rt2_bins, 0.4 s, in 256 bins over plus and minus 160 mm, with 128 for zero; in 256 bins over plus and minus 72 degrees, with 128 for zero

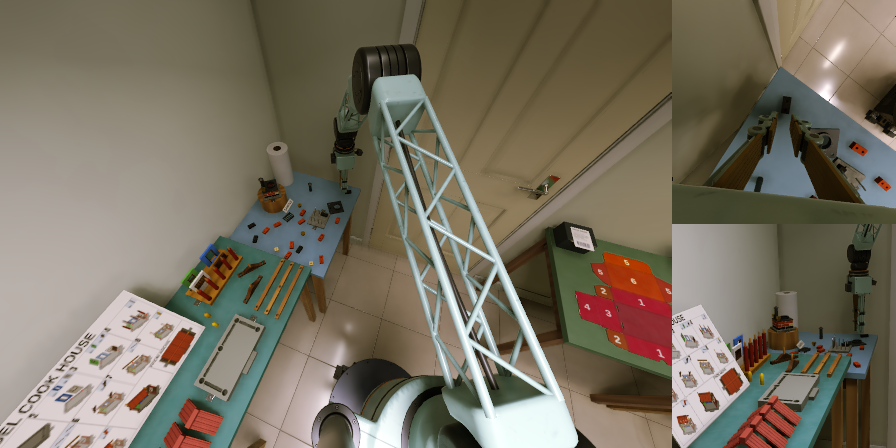R 865 503 53, 0 0 -100, -89 -45 0, 26. Camera 47 235 944, 53 20 -82, 35 -94 0

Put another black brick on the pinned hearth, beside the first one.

0 127 128 114 128 128 128 218
